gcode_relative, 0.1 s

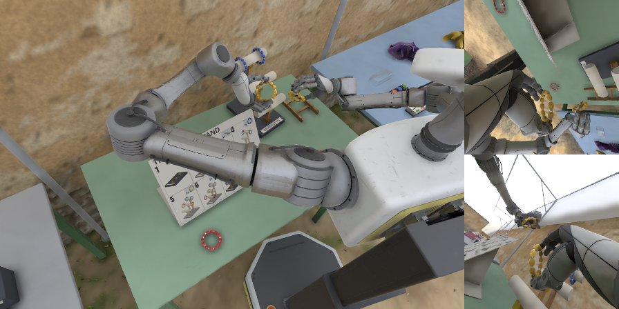R 591 -43 219, 9 89 -45, -3 45 89, 63, tips 12 11 134, 25 95 135, 6 85 135, -11 85 132. L 509 152 360, 23 -93 -30, 63 -10 77, 63, tips 12 -12 134, 25 -95 135, 6 -87 135, -11 -85 131. Base. Camera -146 483 1038, 53 -18 -83, -27 -96 4

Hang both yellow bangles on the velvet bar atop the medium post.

T1 G91 G1 X14.7 Y-1.3 Z1.9 A0.8 B2.8 C-1.9 S48.1
T2 G91 G1 X10.3 Y3.0 Z1.8 A0.3 B-3.0 C-2.8 S48.3
T2 M100 (thumb) -0.4 1.1 -0.1
